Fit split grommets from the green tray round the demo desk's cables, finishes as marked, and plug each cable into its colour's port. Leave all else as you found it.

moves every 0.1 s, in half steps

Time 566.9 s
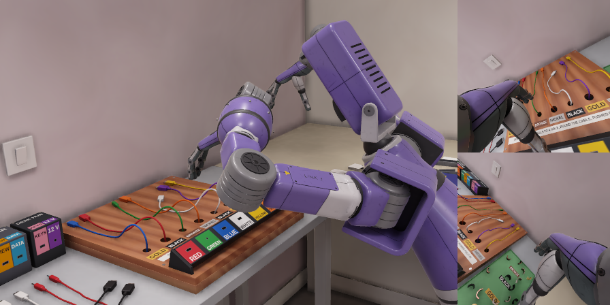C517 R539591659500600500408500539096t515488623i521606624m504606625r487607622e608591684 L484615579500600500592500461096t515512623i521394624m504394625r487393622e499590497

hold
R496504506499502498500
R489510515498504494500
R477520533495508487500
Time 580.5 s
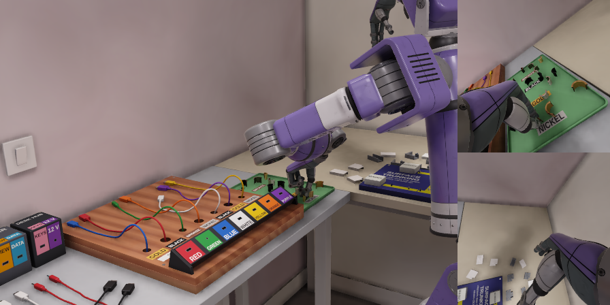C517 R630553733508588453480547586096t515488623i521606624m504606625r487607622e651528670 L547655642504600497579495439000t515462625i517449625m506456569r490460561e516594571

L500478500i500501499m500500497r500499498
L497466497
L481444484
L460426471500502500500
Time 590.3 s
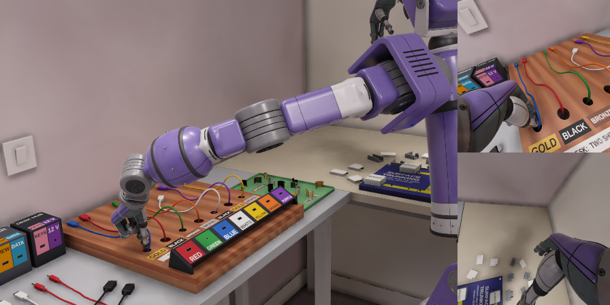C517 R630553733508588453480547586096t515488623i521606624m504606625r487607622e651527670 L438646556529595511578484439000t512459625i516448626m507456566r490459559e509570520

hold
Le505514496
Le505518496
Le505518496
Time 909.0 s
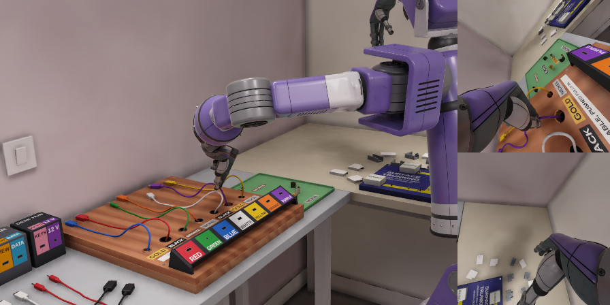C517 R630553733508588453480547586096t515488623i521606624m504606625r487607622e652528670 L484637623475596514451500413000t515462626i516448626m507455563r490458556e504561533

hold
hold
Lt501486495i502511496m500500501r500500501
Lt500494497i500503498m500501505r500501505
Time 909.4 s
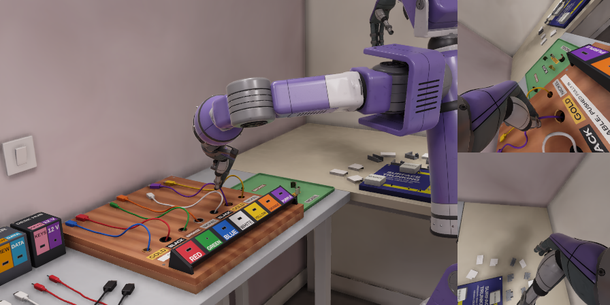C517 R630553733508588453480547586096t515488623i521606624m504606625r487607622e652528670 L484637623475596514451500413000t515462626i516447626m507455563r490457556e504561533

Lt500502498i499494499m500500506r500503507
Lt500505499i499493499m500501508r500502507
Lt499506500i499493500m500501506r500501505
Lr500500503
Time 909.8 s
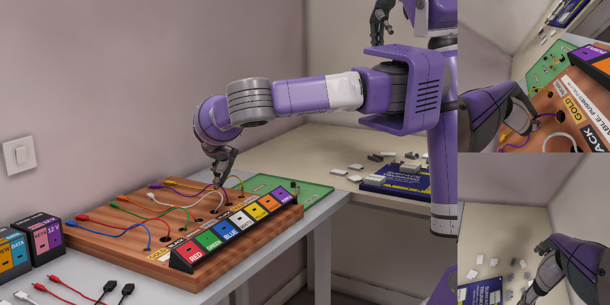C517 R630553733508588453480547586096t515488623i521606624m504606625r487607622e652527670 L484637623475596514451500413003t515466624i516440625m507457572r490460564e504561533

Lt500501500i500499500m500500502
hold
L500496500
L502490499
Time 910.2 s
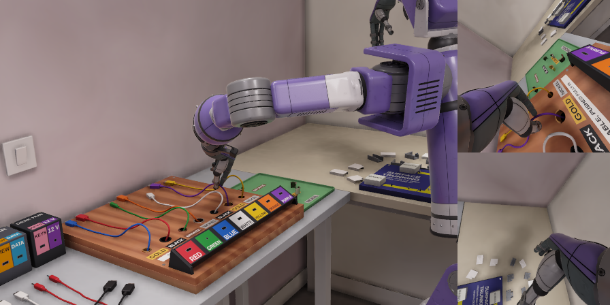C517 R630553733508588453480547586096t515488623i521606624m504606625r487607622e652528670 L484637623475596514451500413004t515467624i516439625m507457574r490460566e504561533

L502478499
L503466497e499484487
L504464498
L502472499
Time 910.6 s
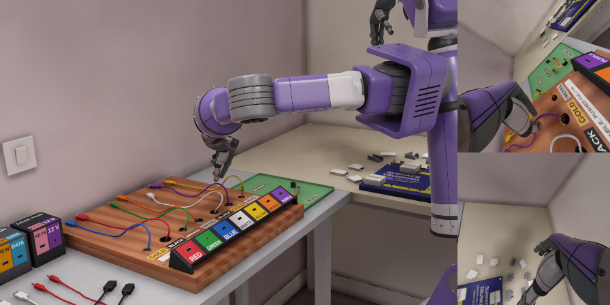C517 R630553733508588453480547586096t515488623i521606624m504606625r487607622e652528670 L485630623475596514451500413004t515467624i516439625m507457574r490460566e505558531

L500486500
hold
hold
L503504497504500500500
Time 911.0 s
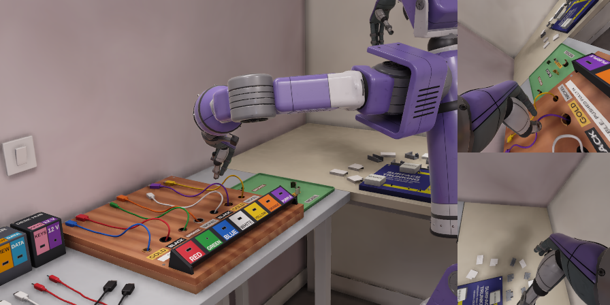C517 R630553733508588453480547586096t515488623i521606624m504606625r487607622e652528670 L485629623475596514451500413004t515467624i516439625m507457574r490460566e505558531

L507510495508500499500
L513518488516500498500
L518526486524502496500
L521538483527502497500
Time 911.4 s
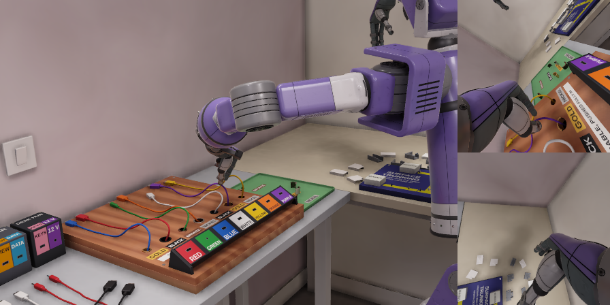C517 R630553733508588453480547586096t515488623i521606624m504606625r487607622e652528670 L488634621477593528451513414004t515467624i516439625m507457574r490460566e506561525

L518548482527502497500
L511552489517500499500
L502552499
L504538509
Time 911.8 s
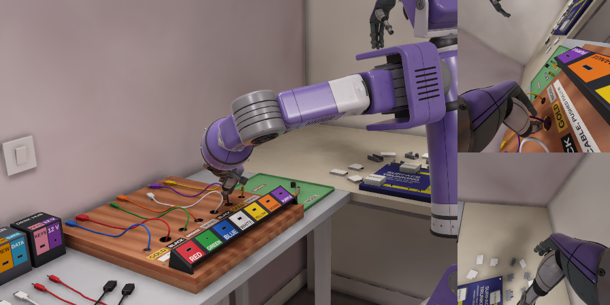C517 R630553733508588453480547586096t515488623i521606624m504606625r487607622e652528670 L490644620477590537451522416004t515467624i516439625m507457574r490460566e507566523

L508528510
L508518508
L502514506
L500510504
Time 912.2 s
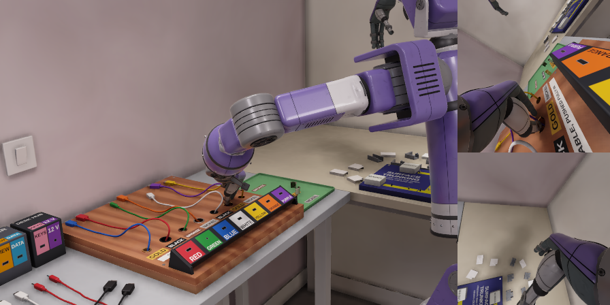C517 R630553733508588453480547586096t515488623i521606624m504606625r487607622e652528670 L491648621477590537451522416003t515466624i516439625m507457574r490460566e507569526

L501508502e506514498
Le503512497
hold
Lt501502501
Lt500502501
hold
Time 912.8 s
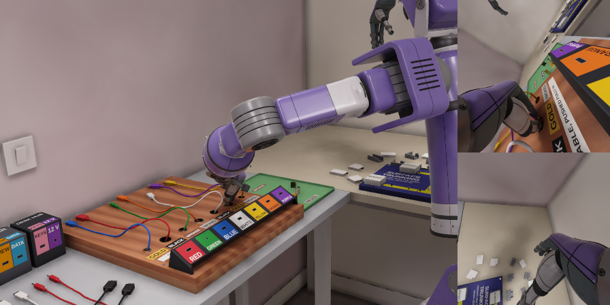C517 R630553733508588453480547586096t515488623i521606624m504606625r487607622e652528670 L492649621477590537451522416004t515467624i516439625m507457574r490460566e507570525

L498500501
L497500503
hold
L496502506t499502500
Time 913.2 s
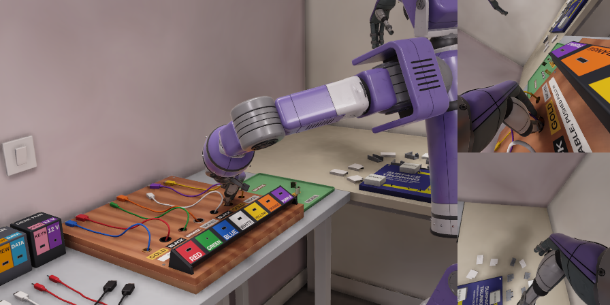C517 R630553733508588453480547586096t515488623i521606624m504606625r487607622e652528670 L491649622477590537451522416004t516467624i516439625m507457574r490460566e507570526

L495502509t498502500
L495502509e503510501
L493502509t497502501
L493502509t496501500
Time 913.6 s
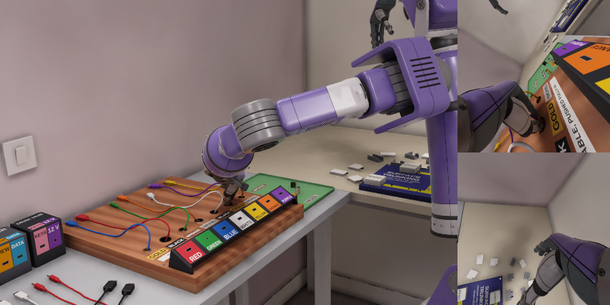C517 R630553733508588453480547586096t515488623i521606624m504606625r487607622e652528670 L491649623478590537451522416005t519468625i516439625m507457574r490460566e507572526

L492500512503500501500t495501500
L492502512t493500500
L491502510t492499500
Lt490499500e502512504
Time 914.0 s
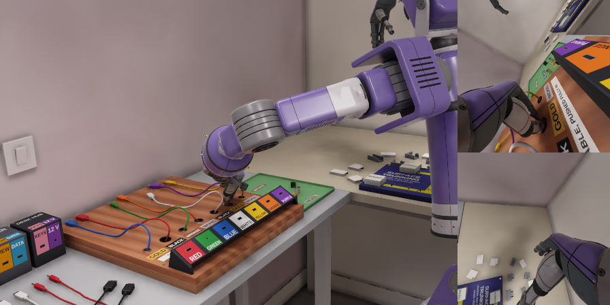C517 R630553732508588453480547586096t515488623i521606624m504606625r487607622e652528670 L491648623478590537451522416006t520469625i516439625m507457574r490460566e507572527

Lt489498500
L491504510t488497499
Lt487497499
L499502503500500500500t486497499
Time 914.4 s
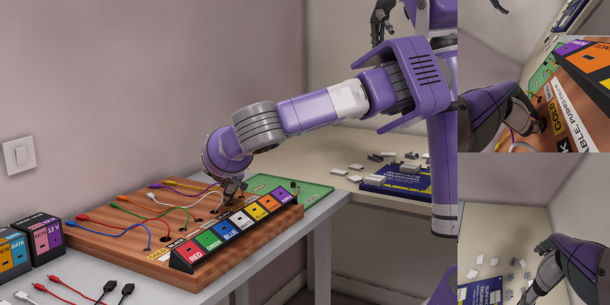C517 R630553732508588453480547586096t515488623i521606624m504606625r487607622e652528670 L491649623478590537451522416006t519468625i516439625m507457574r490460566e507573526

Lt485497499
L493502505
Lt488497498
hold
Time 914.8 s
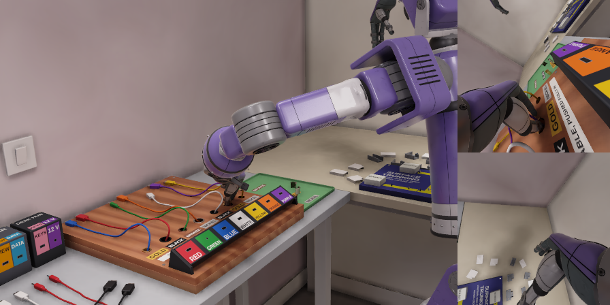C517 R630553732508588453480547586096t515488623i521606624m504606625r487607622e652528670 L491649622479591536451522416004t515467625i516439625m507457574r490460566e507573526

hold
L492500508503500503500
L493498505504500505500
L494498500
L497496497502500504500t489498498
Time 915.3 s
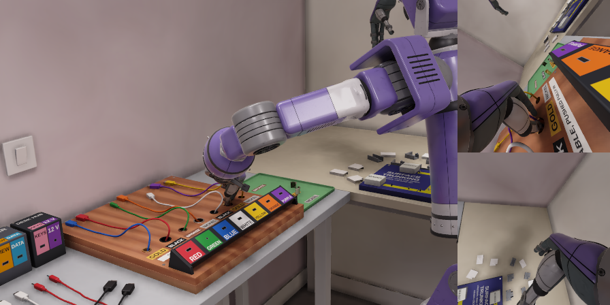C517 R630553733508588453480547586096t515488623i521606624m504606625r487607622e652528670 L492649622478590537451523416004t515467625i516439625m507457574r490460566e508573525

L496490495502500506500t489498498
L495482493
L493472488t496501499
L497468482t507502501
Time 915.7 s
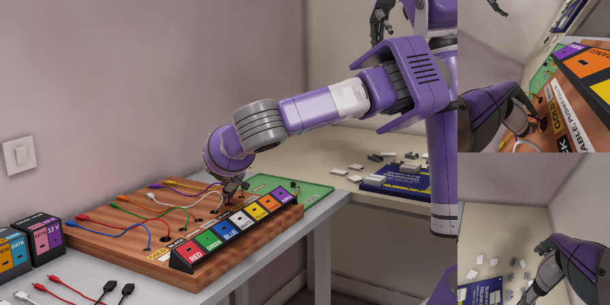C517 R630553733508588453480547586096t515488623i521606624m504606625r487607622e652528670 L491645620475589538450522416002t505465623i516439625m507457574r490460566e508570522

L501462480t510502502
L504462483
L504470490
L502482495
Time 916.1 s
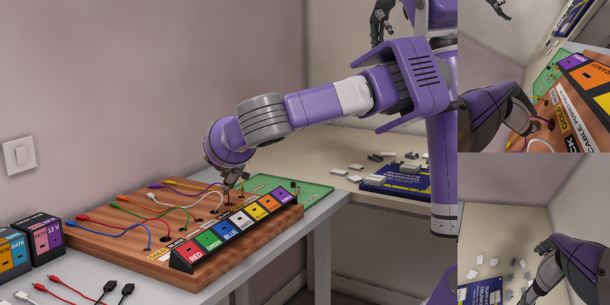C517 R630553733508588453480547586096t515488623i521606624m504606625r487607622e652528670 L491638617475589538450522416004t515467625i516439625m507457574r490460566e510566517

L501492497
hold
L500500500
hold
L501498502
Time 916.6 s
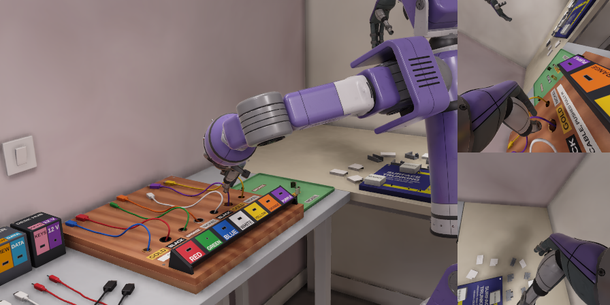C517 R630553733508588453480547586096t515488623i521606624m504606625r487607622e652528670 L491637616476589538450522416004t515467625i516439625m507457574r490460566e510566516

L501486502496494500500
L503474503491484499500
L509472507488476498500
L513476512490472498500
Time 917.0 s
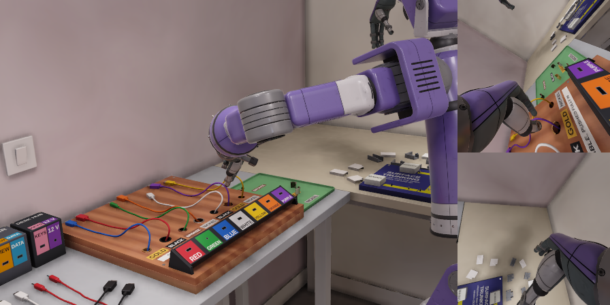C517 R630553733508588453480547586096t515488623i521606624m504606625r487607622e652528670 L493632617472592529461517409004t515467625i516439625m507457574r490460566e510564515

L514480514491472495500
L513480516490472496500
L519482520491464493500
L529488527492456490500
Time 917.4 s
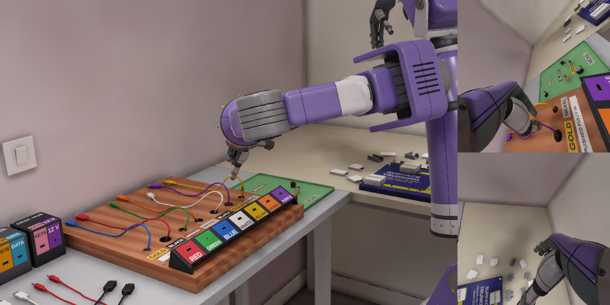C517 R630553733508588453480547586096t515488623i521606624m504606625r487607622e652528670 L497628620471594515485511402004t515467625i516439625m507457574r490460566e509564518

L533490532494452490500
L538494539494444485500
L547496546495432483500
L553498550499428481500
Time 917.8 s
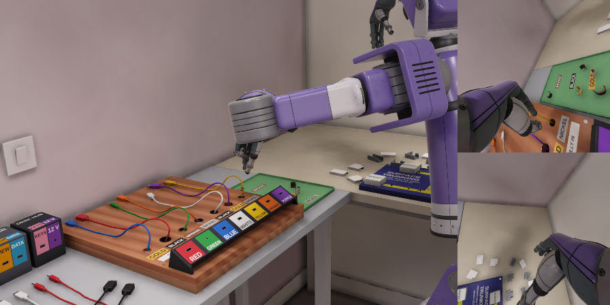C517 R630553733509588453480547586096t515488623i521606624m504606625r487607622e652528670 L506627629479598500530506405004t515467625i516439625m507457574r490460566e506569530

L556502552501426480500
L559516549506428482500
L562532550510430487500e512546612
L558548545514440492500e520550602
